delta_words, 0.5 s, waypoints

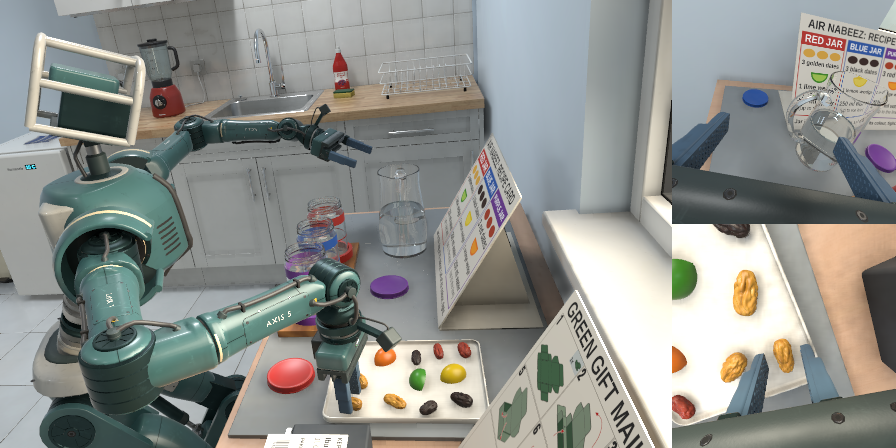R -53 600 702, 0 100 0, -32 0 -95, 35. L 12 420 1423, 86 36 -37, -39 0 -92, 110. Base. Camera 637, -5 39 92, 99 12 0

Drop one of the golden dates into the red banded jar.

R away 1 close 6 L right 0 B500500500
